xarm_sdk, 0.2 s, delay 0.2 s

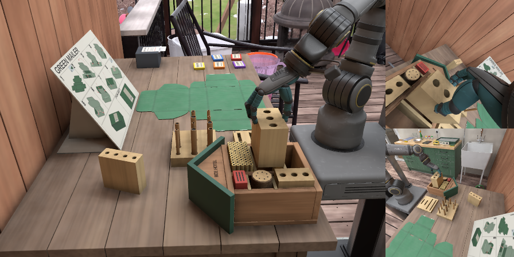R 319 213 1038, 0 0 -100, 100 0 0, 52, tips 13 6 105, 17 71 105, 4 71 105. Base. Camera 483 894 1400, 1 -87 -49, -100 1 -3
arm.set_servo_cartesian([318.7, 213.1, 1038.2, 179.7, -0.2, 90.1])
arm.set_gripper_position(550)
arm.move_thumb(13.1, 6.2, 104.7)
arm.move_index(17.5, 70.7, 105.0)
arm.move_middle(3.6, 71.2, 105.0)
base.move(0.0, 0.0, 0.0)

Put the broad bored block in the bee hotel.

arm.set_servo_cartesian([320.0, 213.2, 1028.9, 180.4, 0.8, 90.1])
arm.set_gripper_position(394)
arm.move_thumb(14.8, 34.6, 99.7)
arm.move_index(16.9, 52.5, 102.2)
arm.move_middle(4.1, 60.0, 103.0)
